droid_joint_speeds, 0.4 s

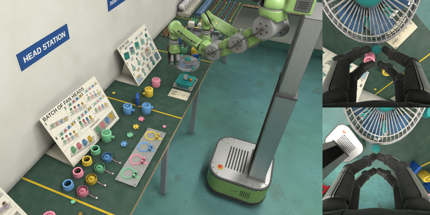R joints -8 -23 66 71 117 151 159, 448 -149 214, 0 0 -100, 83 -56 0, 0, tips 19 -5 147, 18 7 148, -18 7 146, -18 -7 146. L joints -20 43 -2 63 133 131 98, 606 11 187, 0 0 -100, -59 81 0, 22, tips 18 19 146, 18 -20 146, -18 -10 145, -18 10 145. Torso joints 823. Base. Camera 70 1599 1197, 27 -72 -64, -93 -38 3

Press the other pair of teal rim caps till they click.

[0.00, 0.00, 0.00, 0.00, 0.00, 0.00, 0.00, 1.00, 0.000, 0.000, 0.000, 0.000, 0.000, 0.000, 0.000, -0.002, -0.002, 0.000, 0.002, -0.002, 0.00, 0.00, 0.01, 0.01, -0.02, 0.02, -0.01, 0.80, 0.000, -0.007, 0.003, 0.000, 0.007, 0.003, 0.000, -0.006, 0.003, 0.000, 0.004, 0.002, 0.000, 0.000, 0.000, 0.000]
